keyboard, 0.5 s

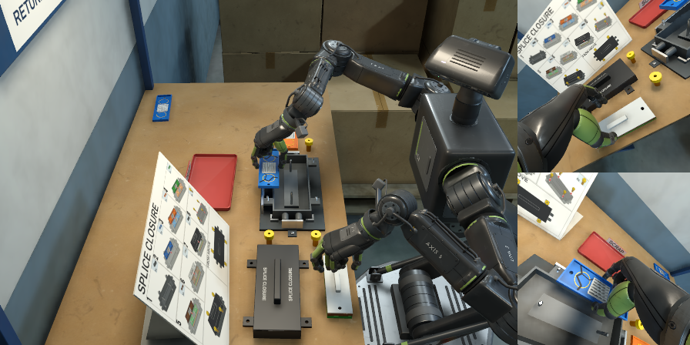R 7 902 1149, 1 100 0, -100 1 3, 34, tips 15 14 125, 15 81 126, 6 45 65, -10 42 58, -22 41 52. L 158 914 787, 0 100 0, 100 0 -3, 61, tips 15 -9 125, 24 -85 126, 7 -85 125, -10 -40 66, -21 -39 60. Base. Camera 996, -2 63 78, 100 2 0

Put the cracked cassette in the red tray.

R> a115 f17 w23 e1 x15 L> x1
